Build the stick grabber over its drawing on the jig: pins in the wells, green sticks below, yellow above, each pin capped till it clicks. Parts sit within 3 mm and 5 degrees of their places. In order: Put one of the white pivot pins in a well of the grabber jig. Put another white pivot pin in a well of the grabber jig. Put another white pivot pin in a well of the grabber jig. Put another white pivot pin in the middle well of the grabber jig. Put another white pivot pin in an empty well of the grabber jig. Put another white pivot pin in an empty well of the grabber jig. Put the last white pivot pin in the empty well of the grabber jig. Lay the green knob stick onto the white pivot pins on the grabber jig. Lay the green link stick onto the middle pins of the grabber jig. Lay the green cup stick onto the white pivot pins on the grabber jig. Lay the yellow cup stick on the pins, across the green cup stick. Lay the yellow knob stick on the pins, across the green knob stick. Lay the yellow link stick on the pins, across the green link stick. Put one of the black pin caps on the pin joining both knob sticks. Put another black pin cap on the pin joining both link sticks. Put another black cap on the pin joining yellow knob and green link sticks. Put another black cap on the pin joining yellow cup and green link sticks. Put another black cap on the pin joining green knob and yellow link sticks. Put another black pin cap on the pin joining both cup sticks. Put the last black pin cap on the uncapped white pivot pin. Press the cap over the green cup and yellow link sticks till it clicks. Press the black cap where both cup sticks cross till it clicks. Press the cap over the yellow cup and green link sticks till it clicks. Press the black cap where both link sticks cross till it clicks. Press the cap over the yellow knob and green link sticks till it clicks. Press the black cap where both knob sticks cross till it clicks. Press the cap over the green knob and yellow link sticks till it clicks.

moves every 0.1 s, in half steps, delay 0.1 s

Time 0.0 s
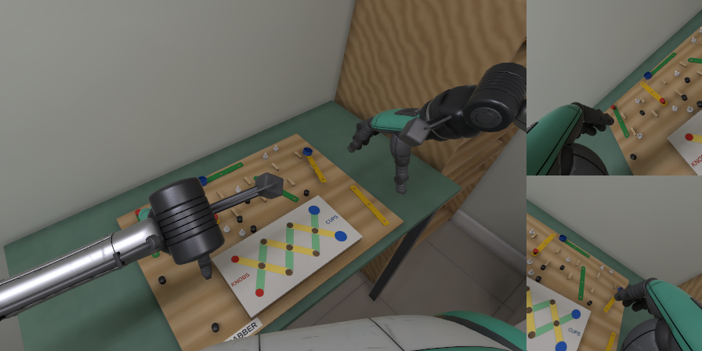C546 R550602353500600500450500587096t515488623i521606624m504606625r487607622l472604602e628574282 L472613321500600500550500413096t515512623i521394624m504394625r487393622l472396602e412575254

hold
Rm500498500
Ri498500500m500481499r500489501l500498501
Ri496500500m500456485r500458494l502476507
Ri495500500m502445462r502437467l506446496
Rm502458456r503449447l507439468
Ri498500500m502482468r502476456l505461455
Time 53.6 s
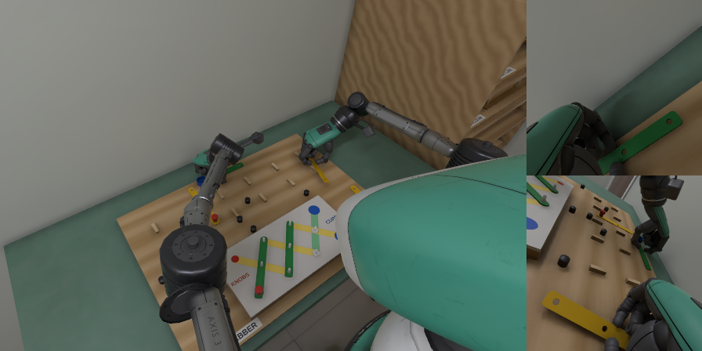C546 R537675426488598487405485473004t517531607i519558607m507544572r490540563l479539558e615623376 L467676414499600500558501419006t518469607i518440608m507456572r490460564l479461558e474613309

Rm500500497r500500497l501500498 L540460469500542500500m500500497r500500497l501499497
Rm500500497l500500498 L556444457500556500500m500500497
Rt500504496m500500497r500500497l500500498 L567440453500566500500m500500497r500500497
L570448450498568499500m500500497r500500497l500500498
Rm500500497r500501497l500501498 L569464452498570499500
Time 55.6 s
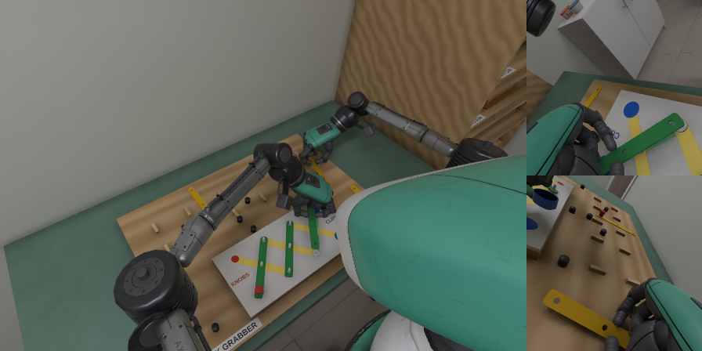C546 R537675426488598486405485473004t518532607i518559607m507545563r490543556l478542551e615623376 L531664369499600502400499500006t518468607i519440608m507455563r490457556l478458551e463618302

L503512497
hold
L500500500498500499500
hold
hold
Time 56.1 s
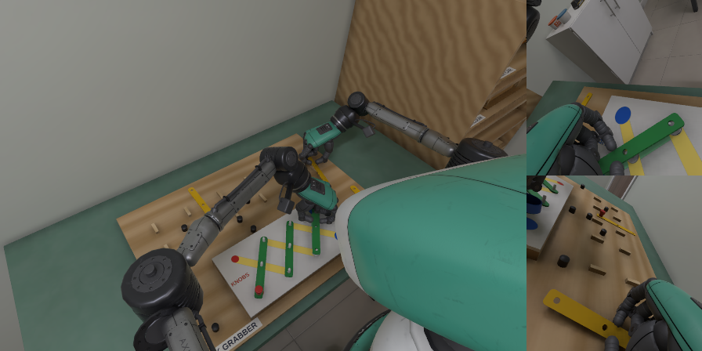C546 R537675426488598486405485473004t518532607i518559607m507545563r490543556l478542551e615623376 L533666368499600502400499506006t518468607i519440608m507455563r490457556l478458551e465618303

L501502503494500499500
L501506503487498499500
L501512503
L500516500
L500518500
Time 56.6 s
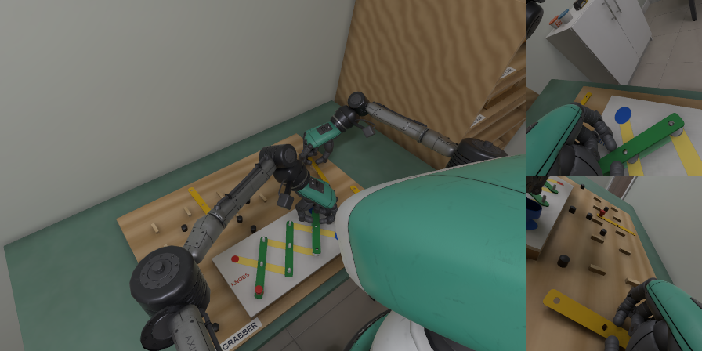C546 R537675426488598486405485473004t518532607i518559607m507545563r490543556l478542551e615623376 L533668368500600496400500505006t518468607i519440608m507455563r490457556l478458551e467619304

L500516500
L500508500
hold
hold
L500500500t500497498i500504498
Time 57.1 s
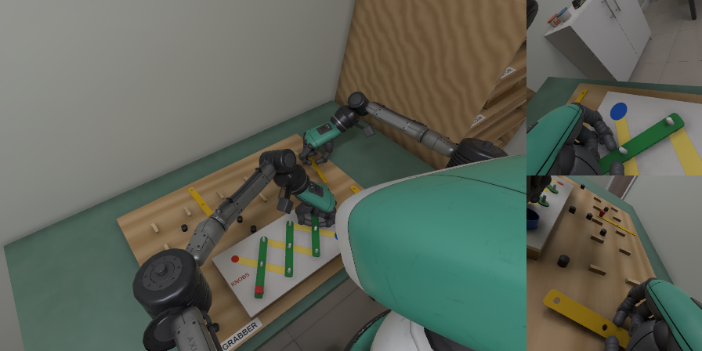C546 R537675426488598486405485473004t518532607i518559607m507545563r490543556l478542551e615623376 L533671368500600496400500505006t518468607i519440608m507455563r490457556l478458551e467621304

L500502500t499500500i500501500
R499490497502502501500 Lt500501500i500499500
R498478495502508501500 Lt500502500i500498500
R495460481503524499500 L501496498t500503500i500497500
R490448463502542496500 L501494498t500507501i499492500m500501504r500502504l500502502
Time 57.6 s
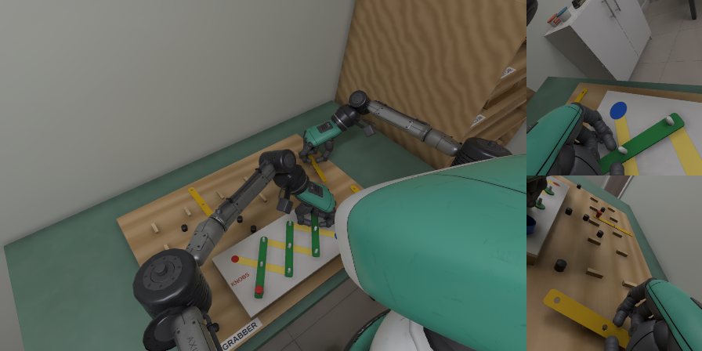C546 R537671424487599489403485481004t518532607i518559607m507545563r490543556l478542551e620622374 L533671368500600496400500505009t517470607i519438609m507455563r490457556l478458551e467621304

R487454446504556495500 L501484498t499507500i498491499m500501506r500501503l501503503
R483470438504566495500 L498476499m500500506r500502507l500502505
R484484436502566496500 L490472502500498500500m499500506r500500504
R484494436501562498500 L483472504500496500500t500500499m499500505r500500504l500500502
R487498435502560496500 L464478506500490500500m500501504r500500502l501500502
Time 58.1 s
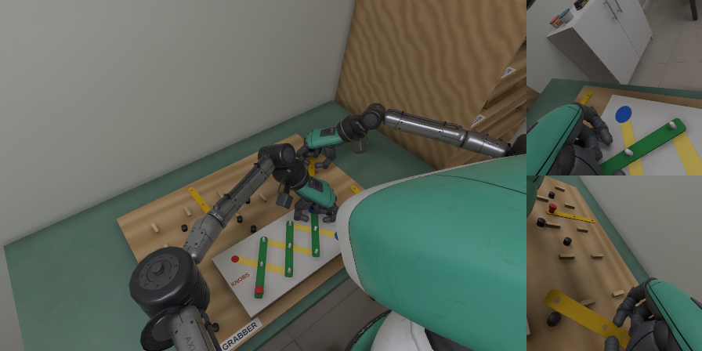C546 R534664410489599499407490535004t518532607i518559607m507545563r490543556l478542551e638612366 L532665369500600496400500504020t517477607i517429608m506456572r490459563l478461556e466619304

R490500434500562496500 L441488511500482500500r500500502e466488478
R492500433500564496500 L421496516502476501500m500500501e458490471
R494498430499568493500 L408500516502474501500m500500501r500501502l500500502e455494467
R495498426499572493500e461526524 L402500518502472501500
R500498421499574493500t500504496i501496500e442536533 L400500519502470501500
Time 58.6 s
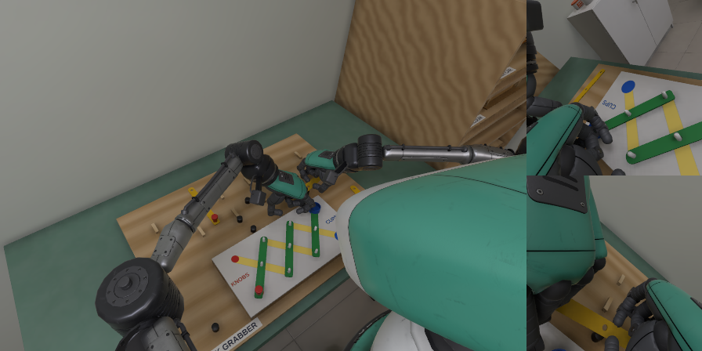C546 R533664394494600503437494577004t518532607i518559607m507545563r490543556l478542551e638613366 L514664372500600497401500485019t517477606i517429608m506456574r490459565l479461559e458617298

R505496419499574493500e423546536 L399498521502470501500
R509500414497574492500e406556535 L400500519502470501500
R510498422496568494500i500494497 L409498519504474502500
R508500438496550494500e421526522 L429502513502480501500
R505502454495536496500e436468531 L448502508502486501500
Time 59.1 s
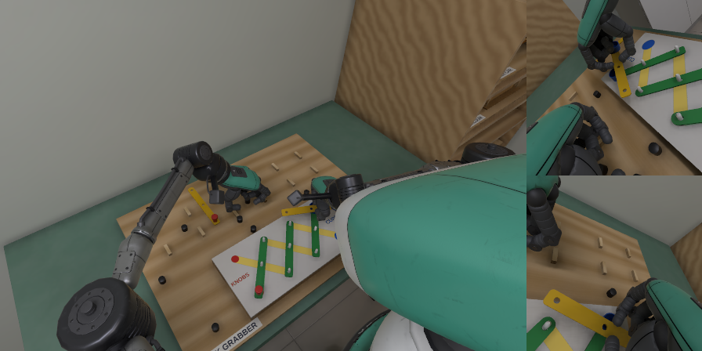C546 R535664373499600503494497600004t518533606i518560609m507545563r490543556l478542551e620624374 L488664377501600499408500461019t517477606i517429608m506457574r490460566l479461559e450616290

R505500463495530496500e440422537 L457500509502486501500
R508500466496530494500e442412532 L455502509501486503500
R507502470496526494500e448434519 L438514512501482503500
R506506476497522497500e458456510 L421530516502478501500
R504508486497514497500e473474506 L426538514502478501500
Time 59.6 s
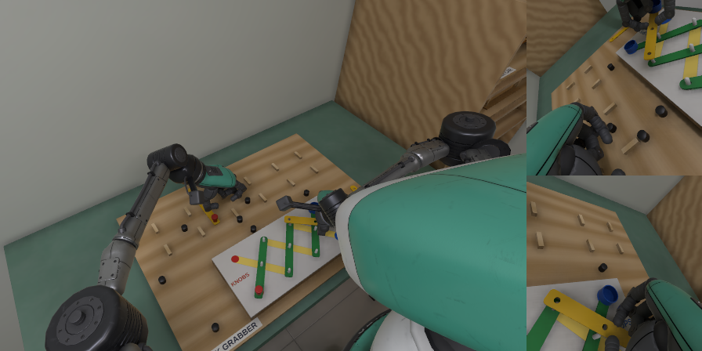C546 R536664364502600501520498598004t518533606i518560608m507545563r490543556l478542551e605610381 L474666380500600500415500448019t517477606i517429608m506457574r490460566l479461559e447615287

R502508496e488482503 L448530510502484501500
L472516505502492501500
hold
hold
L500500500499500502500
L500500500
